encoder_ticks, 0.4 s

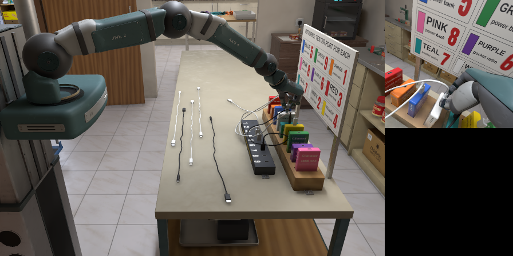R joints -24 73 51 14 30, 774 350 158, 3 34 -94, 100 1 3, 1, tips 17 34 125, 16 58 126, 7 44 67. Torso joints 800. Base. Camera 441 -782 639, -3 89 -45, 100 2 -1
1775,2876,2623,2204,2388,1,17,34,125,16,58,126,7,44,67,800,0,0,2048

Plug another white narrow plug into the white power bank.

1775,2860,2687,2112,2443,0,20,66,110,22,26,109,7,44,65,800,0,0,2048
